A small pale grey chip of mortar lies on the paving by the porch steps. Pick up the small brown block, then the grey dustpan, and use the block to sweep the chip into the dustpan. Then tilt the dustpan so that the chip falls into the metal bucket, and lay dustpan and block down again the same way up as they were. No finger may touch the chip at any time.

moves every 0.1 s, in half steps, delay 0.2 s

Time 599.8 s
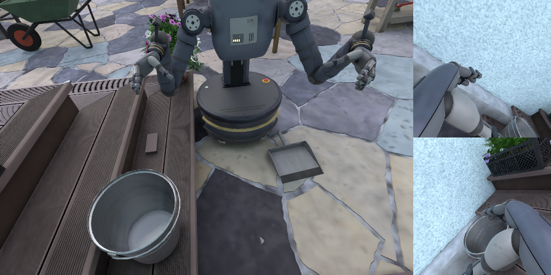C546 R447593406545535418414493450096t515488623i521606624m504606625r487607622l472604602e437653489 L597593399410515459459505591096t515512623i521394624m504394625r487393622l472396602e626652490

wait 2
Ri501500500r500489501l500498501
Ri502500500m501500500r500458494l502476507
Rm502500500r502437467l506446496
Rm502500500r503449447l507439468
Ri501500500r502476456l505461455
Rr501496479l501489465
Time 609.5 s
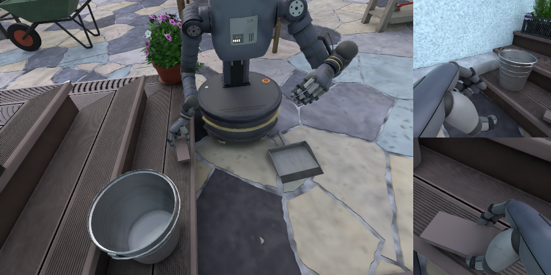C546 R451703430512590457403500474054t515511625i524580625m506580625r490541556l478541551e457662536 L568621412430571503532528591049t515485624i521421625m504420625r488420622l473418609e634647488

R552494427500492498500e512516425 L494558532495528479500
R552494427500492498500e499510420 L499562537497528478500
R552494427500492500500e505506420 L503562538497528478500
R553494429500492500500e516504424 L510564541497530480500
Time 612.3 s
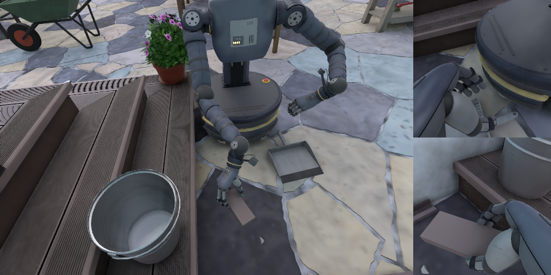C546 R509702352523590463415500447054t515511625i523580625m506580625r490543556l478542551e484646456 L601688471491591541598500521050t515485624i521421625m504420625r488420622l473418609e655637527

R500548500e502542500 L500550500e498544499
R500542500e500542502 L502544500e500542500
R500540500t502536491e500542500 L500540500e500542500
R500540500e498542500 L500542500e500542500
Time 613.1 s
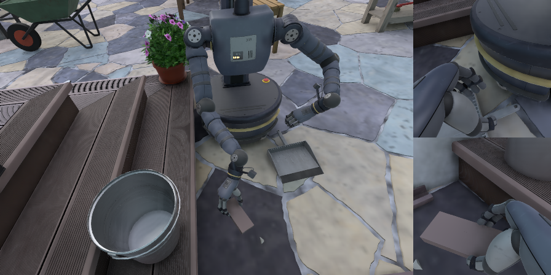C546 R509722352524590463415500447054t515511624i523580625m506580625r490543556l478542551e484665455 L601708471491591542598500521050t515485624i521421625m504420625r488420622l473418609e655656527

R500540500e500542500 L500540500e500540500
R500538500e498542500 L500538500e500540500
R500538500e498542500 L500540500e500540500
R500540500e498542500 L500542500e500542500
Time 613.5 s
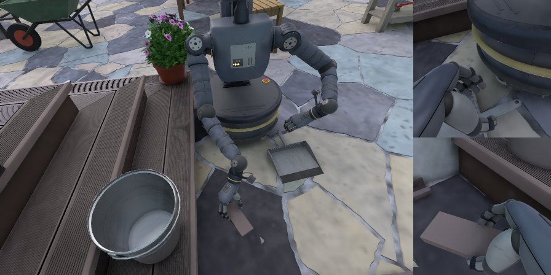C546 R509731352523590463415500447054t514511624i523580625m506580625r490543556l478542551e484674456 L601717471491591541598500521050t515485624i521421625m504420625r488420622l473418609e655665527

R500538500e500542500 L500540500e500542500
R498538500e500542502 L500540500e500540500
R500534500e499542502 L500536500e502538500
R500528500e494544501 L500528500e504536499
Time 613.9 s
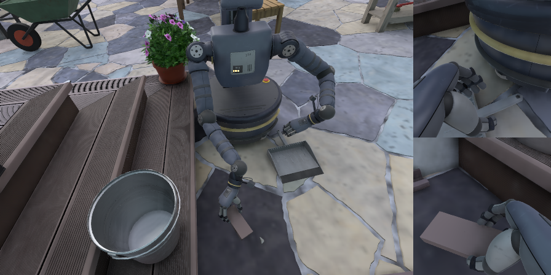C546 R509741352523590463415500447054t514511624i523580625m506580625r490543556l478542551e484685456 L601727471491591541598500521050t515485624i521421625m504420625r488420622l473418609e655676527

R500514500e496528501 L500514500e504524499
Re498510500
L500500500
hold
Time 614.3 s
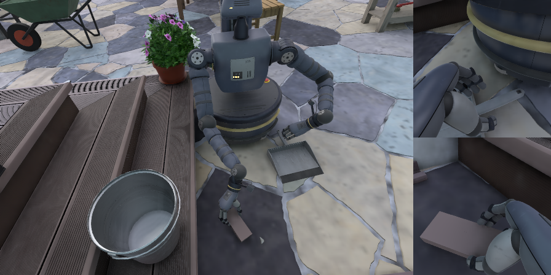C546 R509746352523590463415500447054t514511624i523580625m506580625r490543556l478542551e484691456 L601732471491591542598500521050t515485624i521421625m504420625r488420622l473418609e655681526

hold
hold
R498518492493494496500
R496534484487490491500t504536492
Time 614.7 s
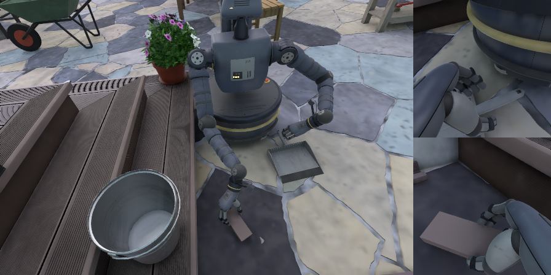C546 R509746352523590463415500447054t514511624i523580625m506580625r490543556l478542551e484691456 L601732471491591541598500521050t515485624i521421625m504420625r488420622l473418609e655681527

R494542485489488490500
R497536486490490492500
R498530492493494496500
R500520498
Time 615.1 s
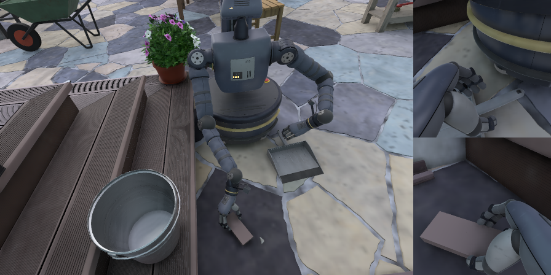C546 R508754349532585458420501440054t515511624i523580625m506580625r490543556l478542551e483691456 L601732471491591541598500521050t515485624i521421625m504420625r488420622l473418609e655681527

R500510498
hold
hold
hold
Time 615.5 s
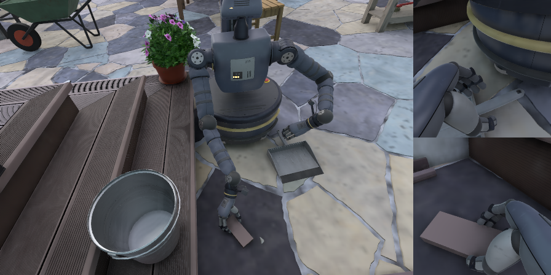C546 R508757348533584457420500439054t515511624i523580625m506580625r490543556l478542551e484690455 L601732471491591541598500521050t515485624i521421625m504420625r488420622l473418609e655681527

Rt501519498i499491499m500491499
Rt499500500i500499500m500499500
Rt500499500i500502500m500501500
Rt500498500i500503500m500503500
Rt500498500i500504500m500504500
Rt500493499i500507500m500508500r500499502l500499501
R500500500t500494500r500496504l501497503
Rt500497500m500504500r500499505l501498505
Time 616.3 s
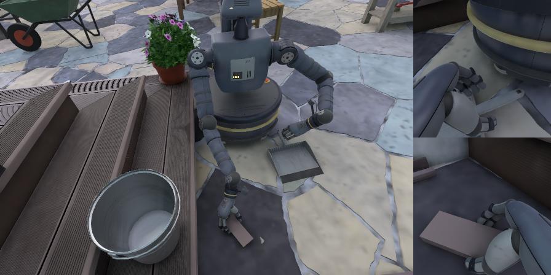C546 R508757349533584457420501440062t515507624i524584625m506584625r490543556l478542551e484690455 L601732471491591541598500521050t515485624i521421625m504420625r488420622l473418609e655681527

Rr500499503
Rt500502500r500500506l500500502
Rl500500502
Rr500499504
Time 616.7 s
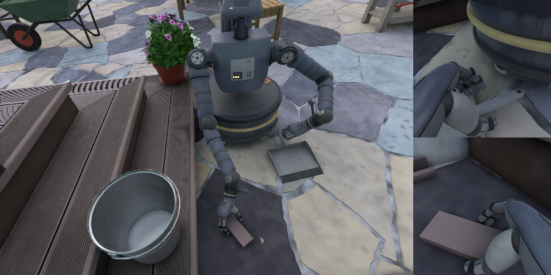C546 R508757349533584457420501440071t515503624i524589625m506589625r490541561l479539555e484690455 L601732471491591541598500521050t515485624i521421625m504420625r488420622l473418609e655681527

R497500505498500499500r500500502
R493502512495502495500l501500502
R488504517492504494500
R488502519490504494500
